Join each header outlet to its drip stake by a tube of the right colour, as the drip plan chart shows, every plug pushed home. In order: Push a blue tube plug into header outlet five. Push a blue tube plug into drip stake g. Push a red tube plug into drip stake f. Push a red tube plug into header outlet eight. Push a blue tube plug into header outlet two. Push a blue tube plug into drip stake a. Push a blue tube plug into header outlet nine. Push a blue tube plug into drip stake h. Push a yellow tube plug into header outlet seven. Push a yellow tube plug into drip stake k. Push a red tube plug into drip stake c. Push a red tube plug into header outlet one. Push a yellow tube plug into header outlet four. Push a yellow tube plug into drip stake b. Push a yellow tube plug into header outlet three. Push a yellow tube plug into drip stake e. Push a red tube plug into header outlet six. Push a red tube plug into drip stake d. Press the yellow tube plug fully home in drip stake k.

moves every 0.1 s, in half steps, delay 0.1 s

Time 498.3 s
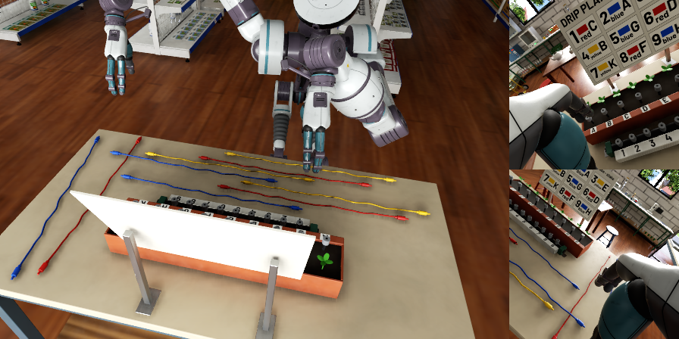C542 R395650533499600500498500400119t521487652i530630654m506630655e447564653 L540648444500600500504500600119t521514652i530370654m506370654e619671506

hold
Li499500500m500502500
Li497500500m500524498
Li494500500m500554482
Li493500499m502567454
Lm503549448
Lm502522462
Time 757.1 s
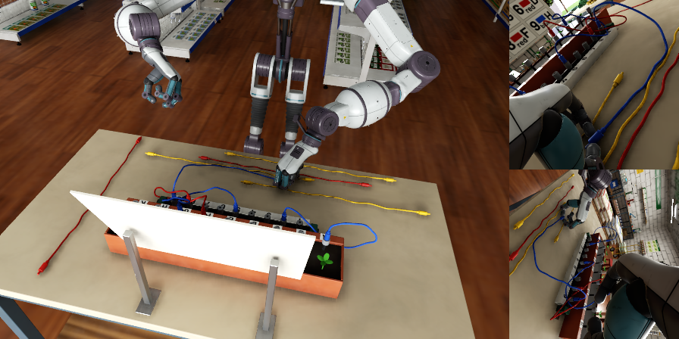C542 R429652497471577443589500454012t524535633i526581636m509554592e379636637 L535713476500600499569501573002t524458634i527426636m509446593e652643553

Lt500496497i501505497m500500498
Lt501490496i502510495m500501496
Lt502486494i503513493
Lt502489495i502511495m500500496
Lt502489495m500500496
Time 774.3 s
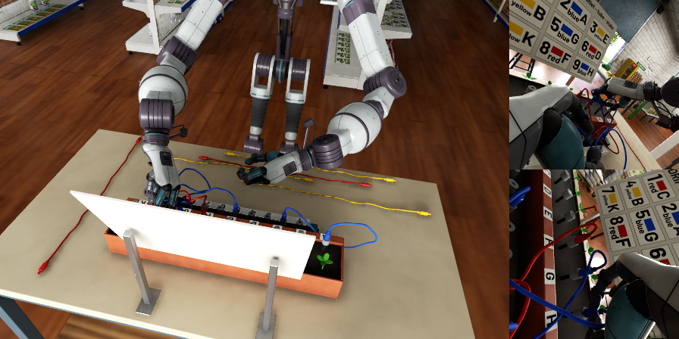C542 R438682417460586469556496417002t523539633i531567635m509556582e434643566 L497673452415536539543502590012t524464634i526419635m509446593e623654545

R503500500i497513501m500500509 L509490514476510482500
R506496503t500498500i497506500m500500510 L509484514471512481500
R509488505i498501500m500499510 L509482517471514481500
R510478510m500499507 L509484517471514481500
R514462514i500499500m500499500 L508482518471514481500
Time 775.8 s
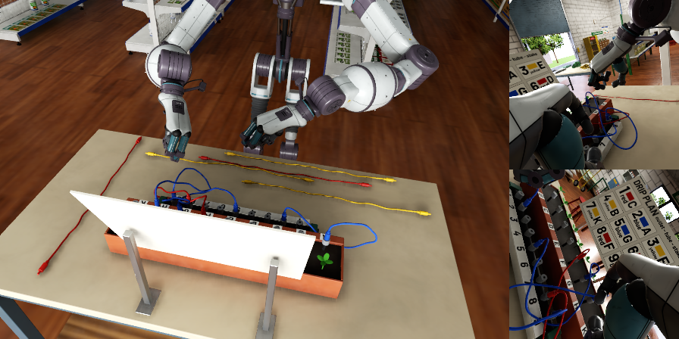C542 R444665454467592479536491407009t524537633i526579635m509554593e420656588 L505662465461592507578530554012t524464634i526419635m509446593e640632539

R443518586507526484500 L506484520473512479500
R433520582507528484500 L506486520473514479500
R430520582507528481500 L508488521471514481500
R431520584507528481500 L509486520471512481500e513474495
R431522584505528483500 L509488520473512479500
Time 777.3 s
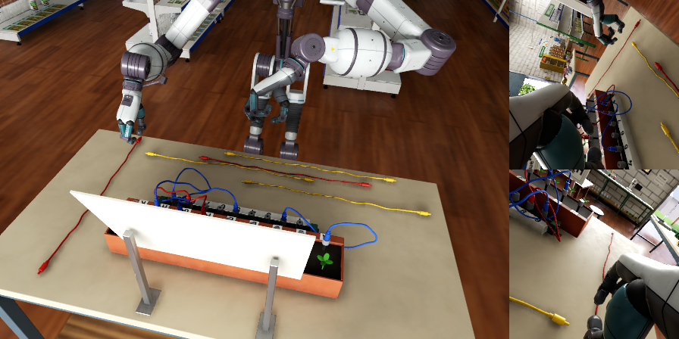C542 R401698512500600500473500404009t524537633i526579635m509554593e407673647 L513652478502579439600504507012t524464634i526419635m509446593e649618537

R500528500501502501500 L504500504493504493500
hold
R501502499500500500500
R500500500
hold
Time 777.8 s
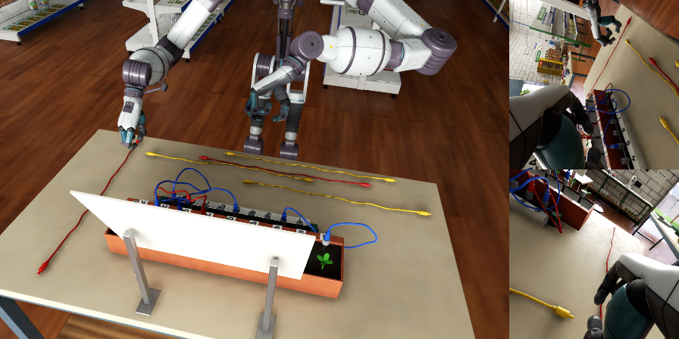C542 R401703513500600500472500404009t524537633i526579635m509554593e408675649 L514651479503576435600500505012t524464634i526419635m509446593e649617537

R507506498
R517514497
R528524496
R535530495
R532532495
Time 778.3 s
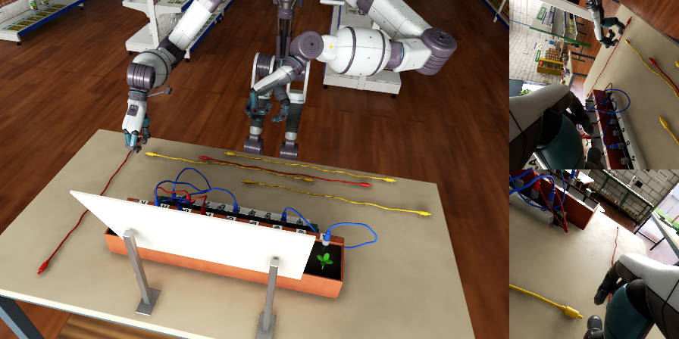C542 R405706512500600500472500404009t524537633i526579635m509554593e410677649 L514652479503576435600500505012t524464634i526419635m509446593e649617537

R523530497
R513528498
R504524498
R500520500
R499516501
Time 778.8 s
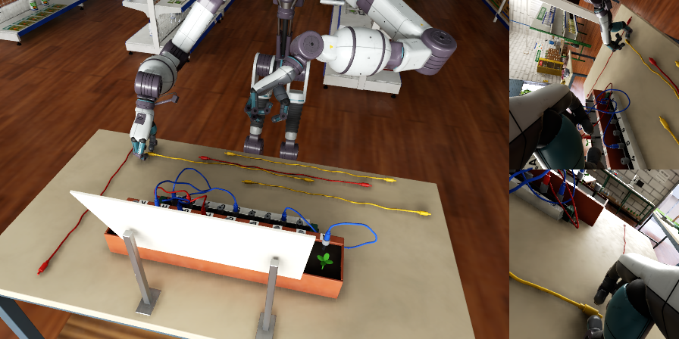C542 R410714511500600500472500404009t524537633i526579635m509554593e414680649 L514651479503576435600500505012t524464634i526419635m509446593e649617537

R500510500500502500500
hold
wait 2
Rt500501500i500499501
R500504503t500504500i500496501
hold
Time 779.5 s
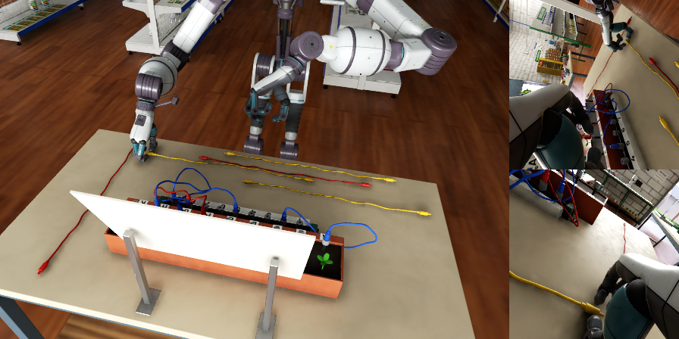C542 R409715511500600500471500404009t524537633i526579634m509554593e415680649 L514652479503576435600500505012t524464634i526419635m509446593e649617537

Rt500504500i500496501
Rt500503500i500496501
Ri500496501
Rt500503500i501496501
Rt500499500i500499500
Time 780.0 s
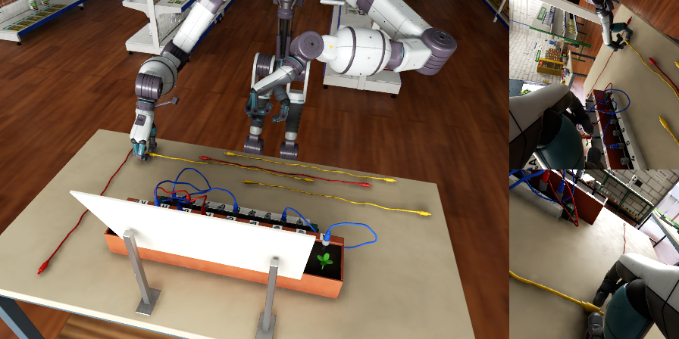C542 R409715511500600500471500404001t524542633i527572635m509554593e415680649 L514652479503576435600500505012t524464634i526419635m509446593e649617537

Rt501505497i501496497m500500498
Rt501510495i501491495m500499496
Rt502513494i502489495
R500500500m500500496 L497498500
R503494500t502512495i502489495m500500496 L492496503
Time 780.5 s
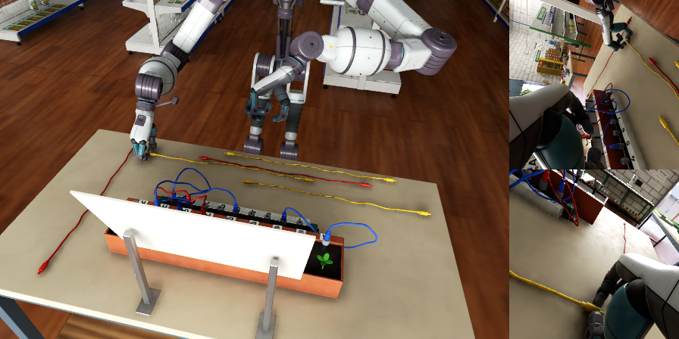C542 R409715511500600500471500404000t524544632i527570634m509554590e415680649 L514652479503576435600500505012t524464634i526419635m509446593e649617537

R504484498i502488495m500500496 L485494507
R507464496500498494500m500500496 L472488512
R514450494500498489500m500500496 L462484516
R522442488497496480500 L458482518e463496478
R528442485496494472500t502513494m500500496 L455482518e460494478
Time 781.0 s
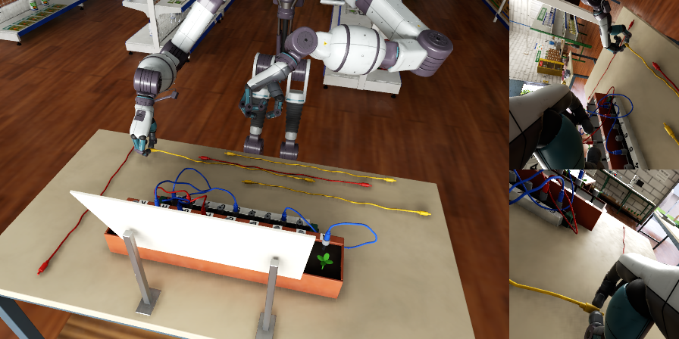C542 R411708511504600500472501404000t524544633i527570635m509554584e414679647 L509649481503576435600500505012t524464634i526419635m509446593e644618535

R528444485496494466500 L455480518e458498480
R529448484496494463500 L455482521e456500480
R531452485496494460500i502488493m500502498 L455484521e456500480
R531450485496494460500 L454480520e456498480
R529448484495494462500 L454478520e454496481
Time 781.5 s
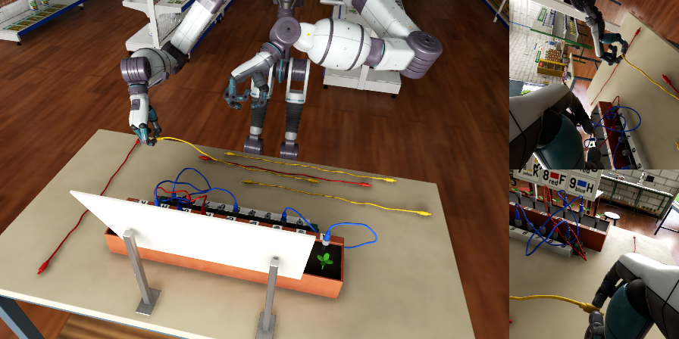C542 R421694507533594498478505402000t524544633i527570635m509555579e414679641 L497644486503576436600500505012t524464634i526419635m509446593e633617529

R532454484495494462500 L455482521e454498481
R536458482496494460500 L455482521e453498483
R536462479496494460500 L455480518e452496484
R540464478495492462500 L455478518e453492486
R543470478495494462500 L455482521e453494486
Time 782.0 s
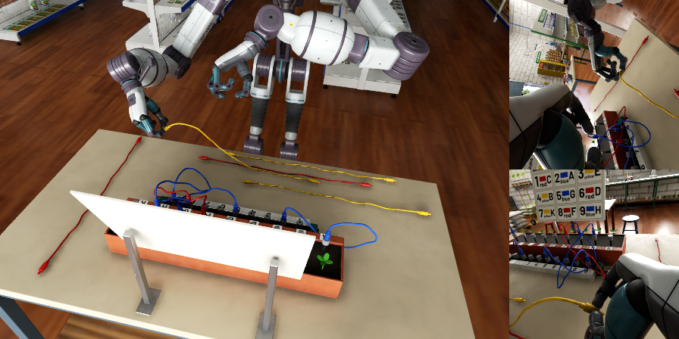C542 R431680502564577497486507401000t524544633i527570635m509556578e419680633 L484638491503576435600500505012t524464634i526419635m509446593e620616524

R545470479495494462500 L455482521e452494487
R545470479495494462500 L457486517e453496488
R543468478495494462500 L461490509e460496492
R546470478495494462500 L468502502e467502494
R548470476496494463500 L474510492e476504496
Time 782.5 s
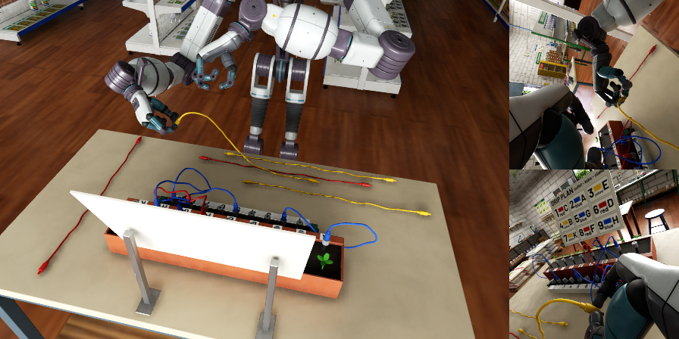C542 R444671496586550498495506400000t524544633i527570635m509556578e429684624 L473635496503576436600500505012t524464634i526419635m509446593e608614521

R548472476496494463500 L478518485
R548468476495494462500 L480518481
R548472479495494462500 L478520482
R546476480496494463500 L478522482
R539476482496494469500e532504481 L478520482
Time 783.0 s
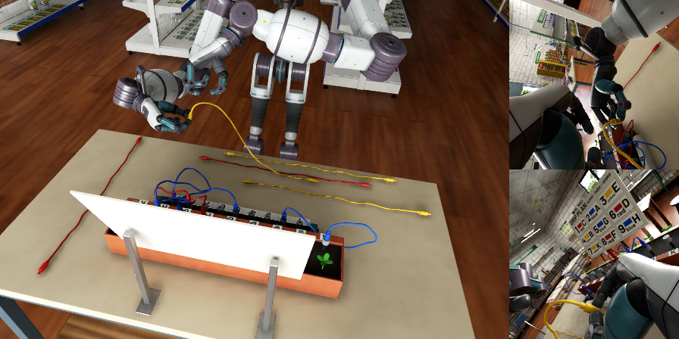C542 R457661490598518503502503400000t524544633i527570635m509556578e442687615 L466639492503577436600500505012t524464634i526419635m509446593e602616520

R528482485497496477500e511500491 L480520484
R517488491500498486500e501500499 L481518485
Re501500501 L487514490
R503498500500500497500 L493508493t500500499
hold
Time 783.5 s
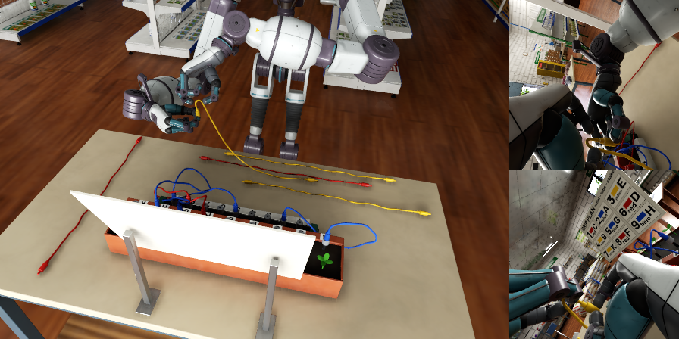C542 R464656487600500506506500400000t524544633i527570635m509556578e446688613 L462644488503577436600500505012t524465634i526419635m509446593e598618521

hold
hold
Lt500499500
hold
hold
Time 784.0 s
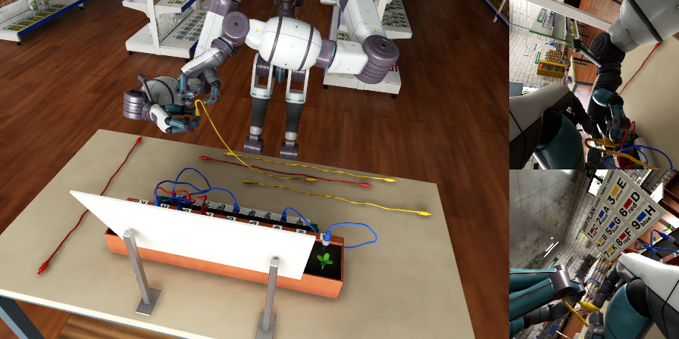C542 R464656487600500506506500400000t524544633i527570635m509556578e447688613 L461644488503576436600500505013t524465633i526419635m509446593e598618521

hold
hold
L497508497497500500500t500498500
L497518494492500500500
L496530493489502500500
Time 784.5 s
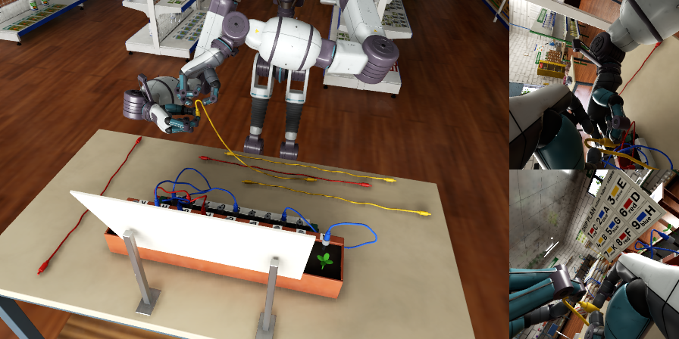C542 R464656487600500506506500400000t524544633i527570635m509556578e447688613 L461644487503576435600500505013t524465633i526419635m509446593e598619521

L496534490486502500500
L497530492486502500500
L497524494489502500500
L497516497
Lm499499502
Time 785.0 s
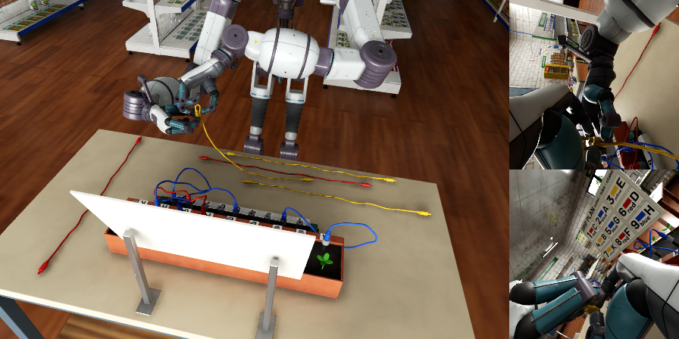C542 R464657487600499506506500400000t523544632i527570635m509556578e447688613 L460650485502568427600501503011t524464633i526419635m509446591e598624523

L500508497m499499503
hold
Lm500499504
hold
Lt500500499m500499505
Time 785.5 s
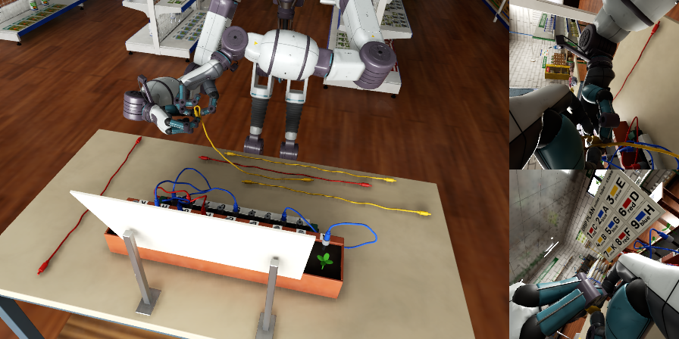C542 R464657487600499506506500400000t522545632i527570635m509556578e447688613 L460651485501568427600501503011t524464633i526419635m508446591e598624523

Lt500499500i500502500m500499503
Lt500496500i501505500m500500502
hold
Li501505500
Li500505500m500499502
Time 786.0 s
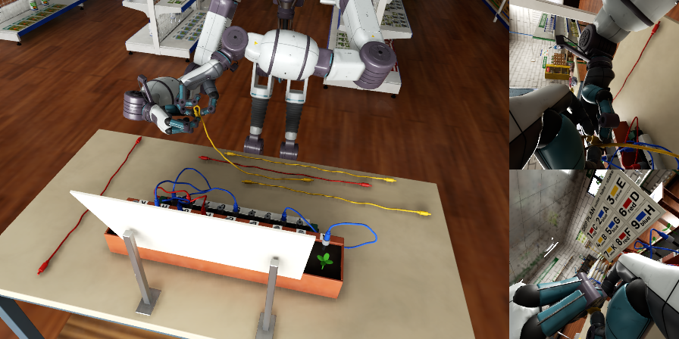C542 R464657487600499506506500400000t522545632i527570635m509556578e447688613 L460651485501568427600501503008t525463634i526422635m508446591e598624523

Lt499497499i500505500
Lt499496499i500505500
Lt499499499i500502499
Lt500494497i501506497m501500500
Lt501488495i502512494m500500497
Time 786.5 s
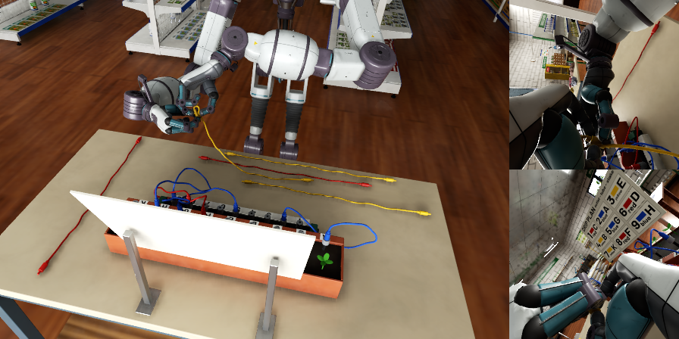C542 R464656487600499506506500400000t522545632i527570635m509556578e447688613 L460651485501568427600501503005t524462634i527427636m508446591e598624523

Lt501483492i503515491m500500496
Lt501484493i503514492m500500496
Lm500500496
Lm500500496
Li502513494m500500496
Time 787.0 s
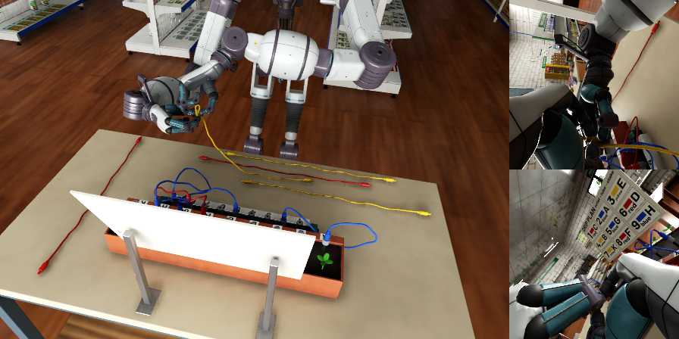C542 R464656487600499506506500400000t522545632i527570635m509556578e447688613 L460651485502568427600501503001t524459633i528431634m508446584e598624523

Lt502485493
Lm500499497
Lt504484493
hold
Li502512495
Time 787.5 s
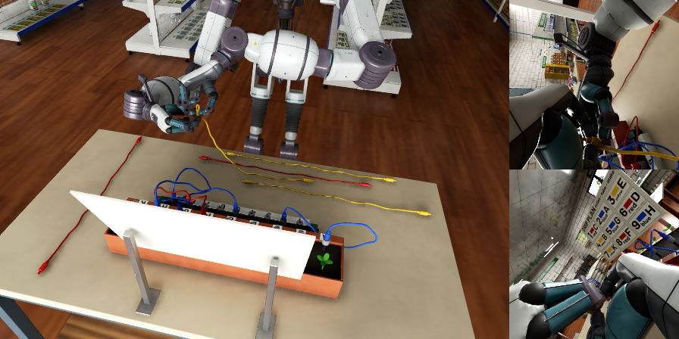C542 R465656487600500506506500400000t522545632i527570635m509556578e447688613 L460651485502568427600501503000t521458633i528433633m508445579e598624523

hold
hold
Lt506484492
Li502512494
hold
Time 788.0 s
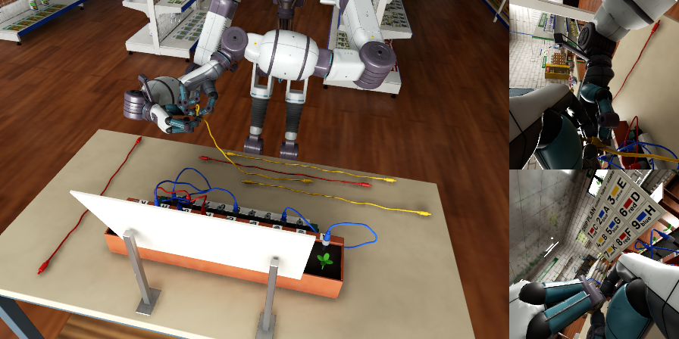C542 R465656487600500506506500400000t522545632i527570635m509556578e447688613 L460651485502568426600501503000t520458633i528433633m508445579e598624523

hold
hold
hold
hold
hold
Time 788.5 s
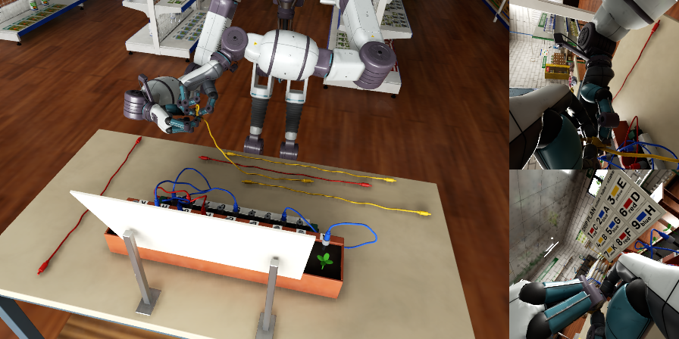C542 R465656487600500506506500400000t522545632i527570635m509556578e447688613 L460651485502568426600501503000t521458633i528433633m508445579e598624523

hold
hold
hold
hold
Lt505489495i501507497m500500502
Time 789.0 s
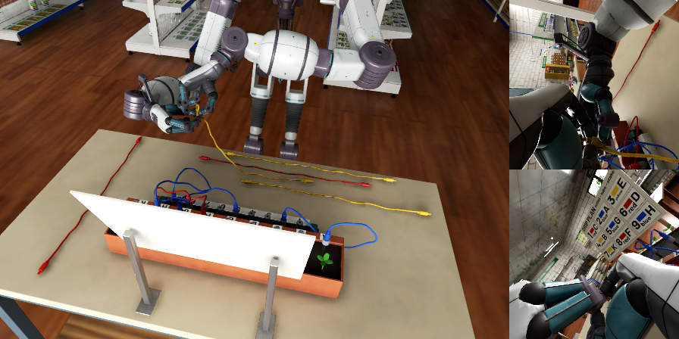C542 R465656487600500506506500400000t522545632i527570635m509556578e447688613 L460651485502568426600501503000t521458633i528433633m508445579e598624523

Lt504499498i499496500m500501508
Lt504506500i498487502m500500510
Lt504507500i498486502m500499510
Lt503507500i498488501m500499510
Lt501504500i499496500m500500510
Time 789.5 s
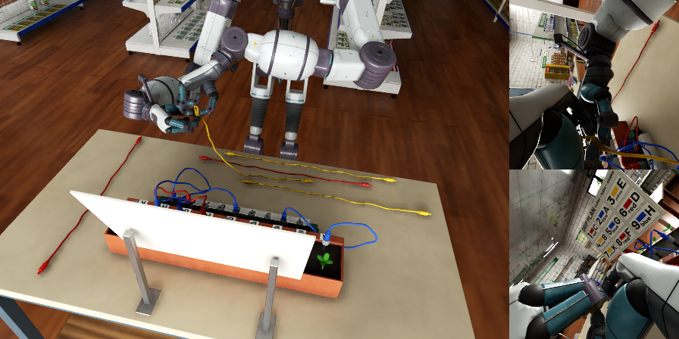C542 R464656487600500506506500400000t522545632i527570635m509556578e447688613 L460651485502568427600501503008t524462633i527422635m508445587e598624523

Lt500501500m500500508
Lm500500506
Li500501500
Lm500500502
L501500501501498499500m499500500
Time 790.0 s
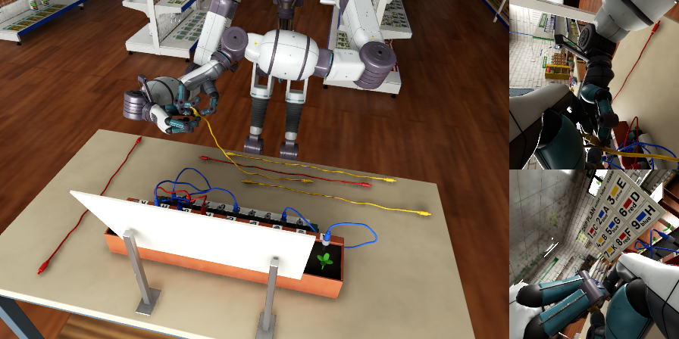C542 R464656487600499506506500400000t522545632i527570635m509556578e447688613 L460651485501568426600501503013t524465633i526418635m509446597e598624523

L501496501504498498500m500500499
L503486503507498498500
L504478504511498500500m500500499
L504472507511500500500
Rt502510496i502490495 L504474507511500500500m500500499e500476492
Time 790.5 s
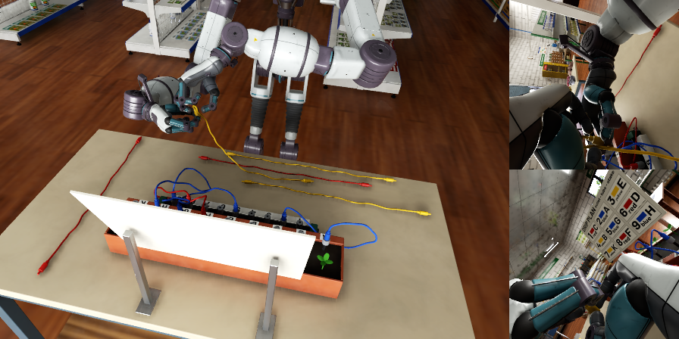C542 R464656487600499506506500400000t523544632i527570635m509556578e447688613 L460648486503571430600501504012t525465633i526419635m509446595e598622522

Rt501506498i501494497 L503478506510498501500m500500498
L503484503507498501500
L501492501
L500498500501500499500
hold
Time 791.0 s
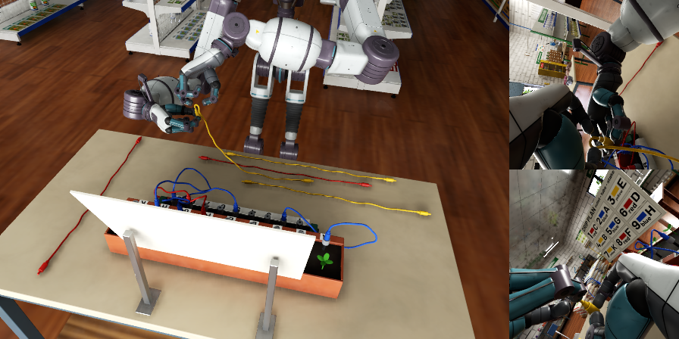C542 R464656487600500506506500400000t523544633i527570635m509556578e447688613 L461644488503576435600501505012t525465633i526419635m508446593e598619521

hold
hold
hold
hold
hold
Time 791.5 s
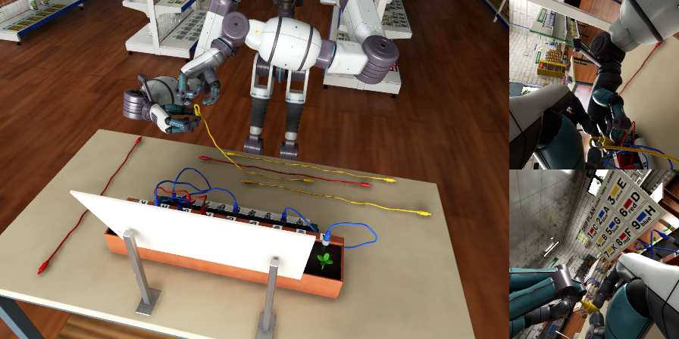C542 R464656487600500506506500400000t523544633i527570635m509556578e447688613 L461644488503576436600500505012t525465633i526419635m508446593e598618521

hold
hold
L499506499498500496500
L500512497496500490500
L497520494493500485500
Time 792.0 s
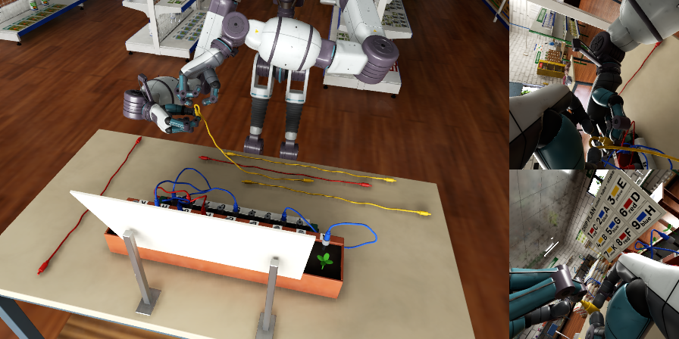C542 R464656487600500506506500400000t523544633i527570635m509556578e447688613 L461644487504576435600499505012t525465633i526419635m508446593e597618521

L496526493491502480500
L496530493490502476500
L496528493491500478500
R500500500 L496524496492500482500
Rt502508497i502492496 L500518497494502486500
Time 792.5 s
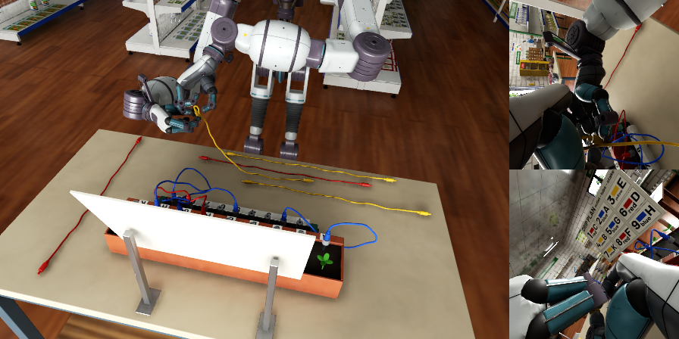C542 R464656487600500506506500400000t522544633i527570636m509556578e447688613 L461650485516569429598482505012t525465633i526419635m508446592e590615519

Rt503509496i502491495 L501512499
Rt503510495i502490494 L501510499500500497500m500499502
Rt504511495i502488494
Rt504513494i502487493 Lm500499503
hold
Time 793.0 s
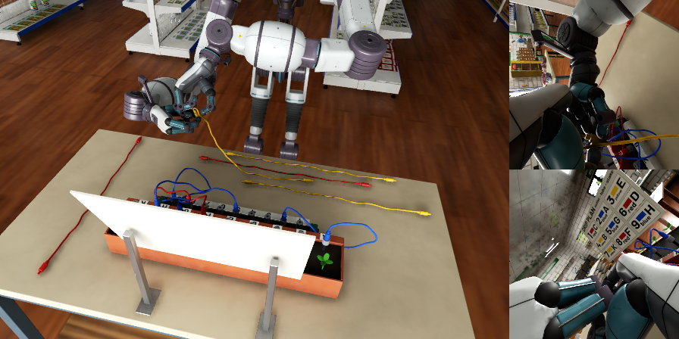C542 R464657487600499506506500400000t521545632i527570636m509556578e447688613 L460652485519566428597477505012t525465633i526419635m508446591e588615519

Ri503487492 L503508500
hold
Li500500501m500500503
Lt499497500i500503500m500500501
Lt500495500i501505500
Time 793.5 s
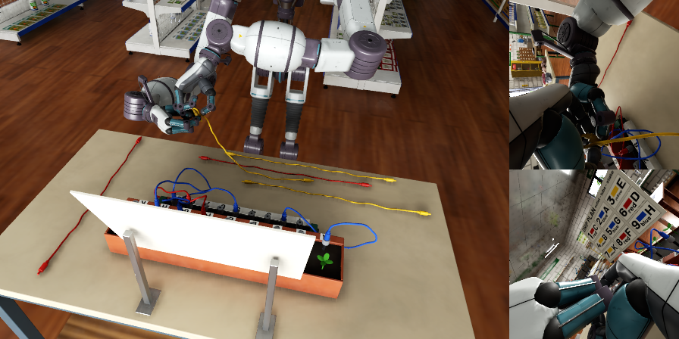C542 R465656487600498506506500400000t521546632i530570636m509556578e448688613 L460652485519566428597477505012t525465633i526419635m508446592e588615519

Li501505500
Li501505500
Li501505500
Li500502500
Rt506512494 Lt500497500i500499500
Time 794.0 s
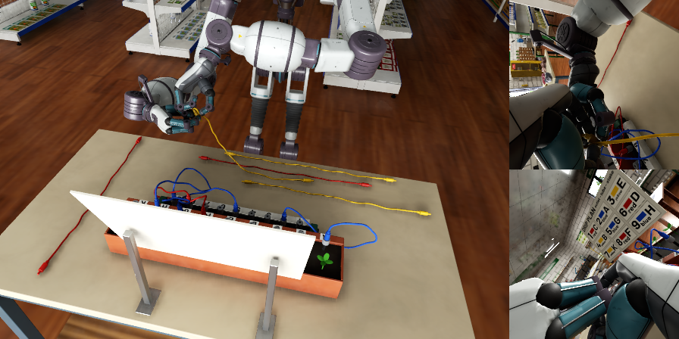C542 R465656487600499506506500400000t521546632i531570636m509556578e447688613 L460652485520566428597476505005t524461633i527425636m509446591e588615519

Lt500499499i500503499m500500501
Lt500494498i501508497m500500499
Lt501489495i502513494m500500496
Lt502485493i503515492m500500496
Lt502485493i503514493m500500496
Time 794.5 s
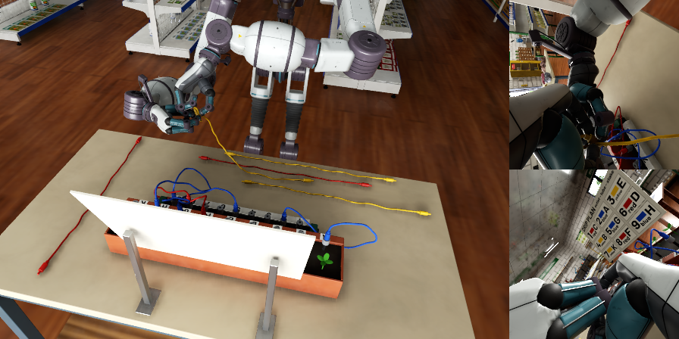C542 R465656487600499506506500400000t522545632i531570636m509556578e447688613 L460652485520566427597476505002t524460633i527429634m509446587e587615519

Lm500500496
Lt501485493m500500496
Li501512494m500500496
Li501512494m500499497
Rt506513494 Lt503485493
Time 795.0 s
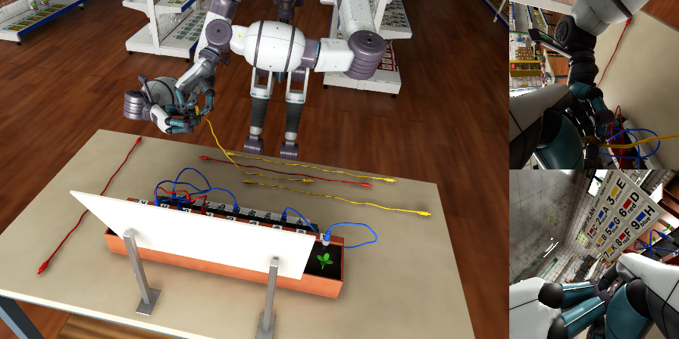C542 R464656487600499505505500400000t522545633i531570636m509556578e447688613 L461652485520566428597476505000t523459633i528431633m509446581e587614519

Li502512495m500498499
Lm500499499
Lt503484493
hold
Li502512495
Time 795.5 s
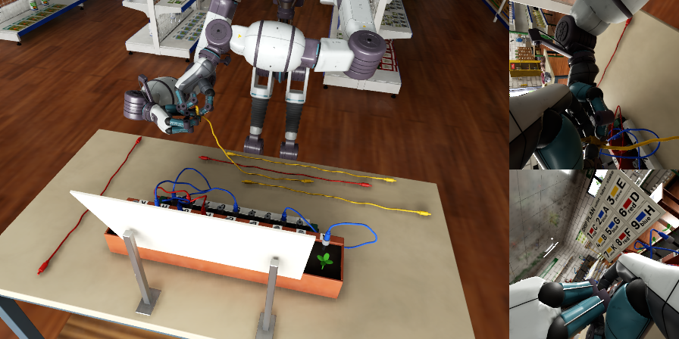C542 R464657487600499505505500400000t523545633i531570636m509556578e447688613 L461652485520566427597476505000t522459633i528432633m509444579e587614519

hold
Lt504483492
hold
Li502512494
hold
